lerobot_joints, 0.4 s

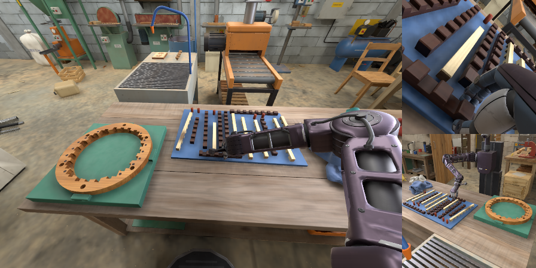R joints 96 34 -123 109 41 -60 100, 524 -101 24, 1 0 -100, 100 -6 1, 20, tips 13 23 104, 20 55 105, 5 56 105, -8 34 56, -18 33 50. Torso joints 591. Base. Camera 133 -1 535, 71 1 -70, 2 -100 0
{"j1.pos": 95.7, "j2.pos": 34.5, "j3.pos": -122.8, "j4.pos": 109.2, "j5.pos": 41.2, "j6.pos": -60.2, "j7.pos": 100.4, "grip.pos": 25, "thumb_x.pos": 12.8, "thumb_y.pos": 22.8, "thumb_z.pos": 104.4, "index_x.pos": 19.9, "index_y.pos": 55.2, "index_z.pos": 105.3, "middle_x.pos": 5.2, "middle_y.pos": 55.7, "middle_z.pos": 105.0, "ring_x.pos": -8.4, "ring_y.pos": 33.7, "ring_z.pos": 55.8, "little_x.pos": -18.1, "little_y.pos": 32.8, "little_z.pos": 50.4, "t1.pos": 590.6, "forward.pos": 0.0, "left.pos": 0.0, "turn_left.pos": 0.0}

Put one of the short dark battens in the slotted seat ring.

{"j1.pos": 95.5, "j2.pos": 34.4, "j3.pos": -122.8, "j4.pos": 109.0, "j5.pos": 41.0, "j6.pos": -60.1, "j7.pos": 100.5, "grip.pos": 3, "thumb_x.pos": 12.6, "thumb_y.pos": 29.0, "thumb_z.pos": 103.7, "index_x.pos": 19.2, "index_y.pos": 50.9, "index_z.pos": 104.7, "middle_x.pos": 5.2, "middle_y.pos": 51.7, "middle_z.pos": 105.0, "ring_x.pos": -8.5, "ring_y.pos": 34.1, "ring_z.pos": 55.4, "little_x.pos": -18.1, "little_y.pos": 32.8, "little_z.pos": 49.4, "t1.pos": 590.6, "forward.pos": 0.0, "left.pos": 0.0, "turn_left.pos": 0.0}
